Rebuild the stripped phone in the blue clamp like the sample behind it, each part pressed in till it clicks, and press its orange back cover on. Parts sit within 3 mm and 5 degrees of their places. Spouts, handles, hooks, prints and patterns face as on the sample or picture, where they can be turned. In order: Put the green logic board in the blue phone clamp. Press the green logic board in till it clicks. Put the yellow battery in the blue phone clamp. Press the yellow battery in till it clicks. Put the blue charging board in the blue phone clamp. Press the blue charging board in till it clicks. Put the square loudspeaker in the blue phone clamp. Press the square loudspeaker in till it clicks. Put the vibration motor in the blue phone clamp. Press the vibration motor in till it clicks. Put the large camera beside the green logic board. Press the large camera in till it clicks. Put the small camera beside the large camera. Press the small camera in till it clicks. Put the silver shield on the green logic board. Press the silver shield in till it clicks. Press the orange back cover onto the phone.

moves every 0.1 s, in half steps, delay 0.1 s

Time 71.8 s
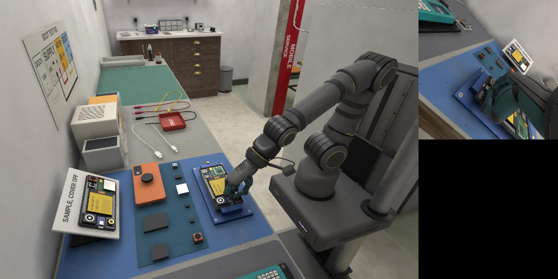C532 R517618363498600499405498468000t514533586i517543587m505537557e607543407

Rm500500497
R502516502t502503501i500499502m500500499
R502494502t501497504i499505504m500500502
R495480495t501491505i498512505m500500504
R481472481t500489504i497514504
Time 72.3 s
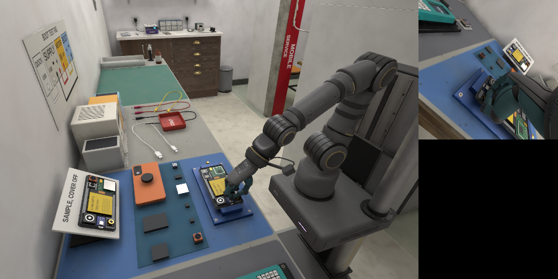C532 R517617363500600500405500468000t515531589i516547590m505537557e607544407

R463474462t500489503i498513502
R447482447t499494501i499506501m500500504
R439492438t500497500i500502500
R434498433
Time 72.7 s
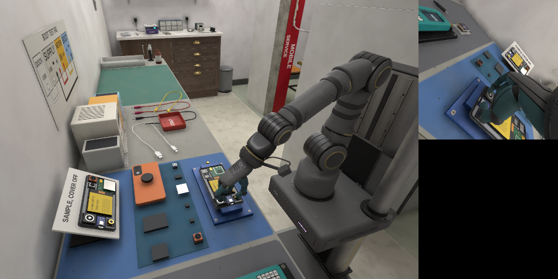C532 R510614356500600500405500468014t514521591i514559592m505537561e599542404

R434502431i500499500
R434506431
R436510433
R437514436
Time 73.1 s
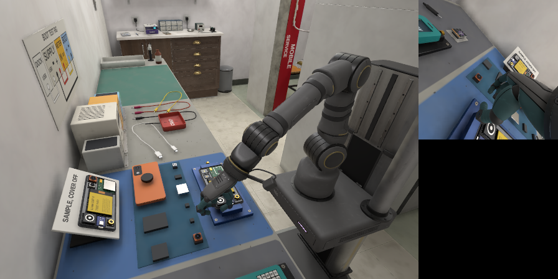C532 R500615345500600500405501468014t514521591i514558592m505537562e583543401

R446518445
R460518459
R473516476500498502500
R486512488
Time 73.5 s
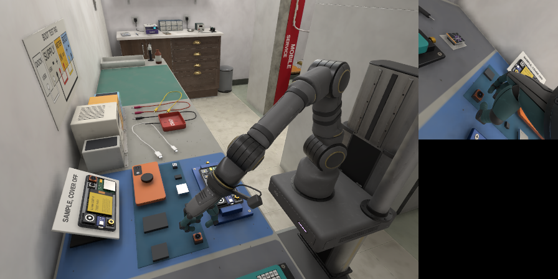C532 R492617337500600500405500468014t514521591i514558592m505537562e572546398

R493508495
hold
hold
hold
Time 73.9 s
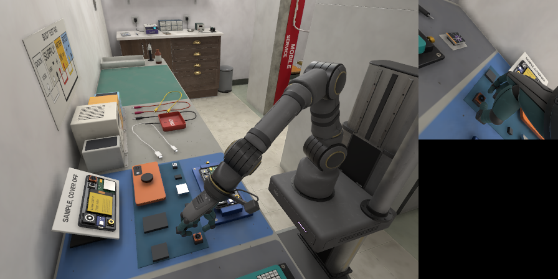C532 R492618336500600500405500468014t514521591i514558592m505537562e571546397

R500508498
R503516496
R503520496
R503516496
R500510498
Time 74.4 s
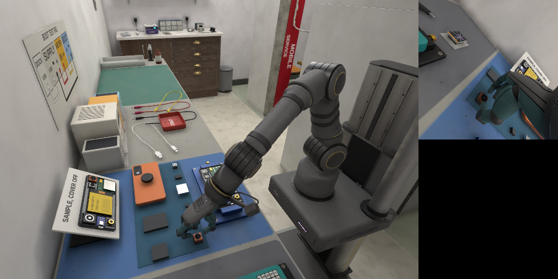C532 R492621336500600500405500468014t514521591i514558592m505537562e570547396

hold
hold
hold
Rt500503500i500497500
Rt500505500i501495500
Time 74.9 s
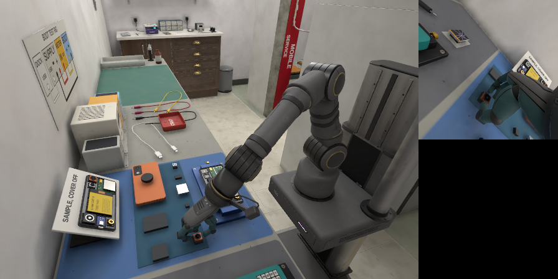C532 R492622335500600500405500468014t514521591i514558592m505537562e570547396

Ri501495500
Ri501495500
Rt500499500i500499500
Rt500500499i500498499m500500499
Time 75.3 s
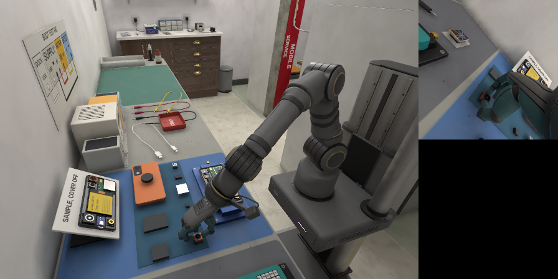C532 R492622335500600500405500468008t514525591i515553592m505537562e570547396

Rt500502499i500497498m500500497
R500492502t500502498
R499484504t501504499i501496499m500500497
R499478518m500500497
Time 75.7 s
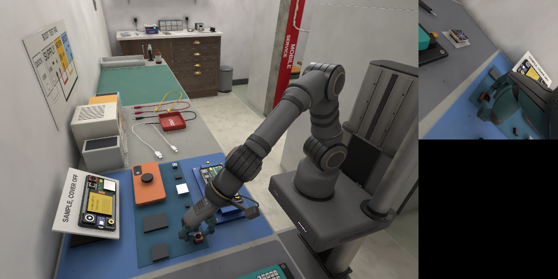C532 R492621335500600500405500468007t514524590i515552591m505537560e570547396

R500476538
R504478567i500496498m500500497
R504478594t500504498
R505480612m500500498
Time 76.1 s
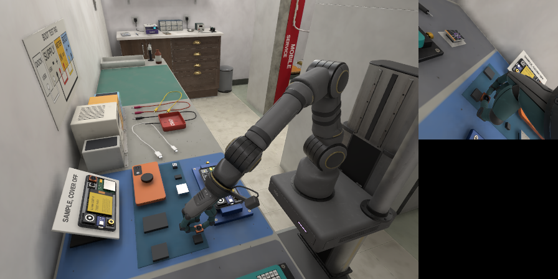C532 R492618342500600500405500468007t515524591i515551592m505537556e576544400

R505482622
R504486628
R506488630
R506490630
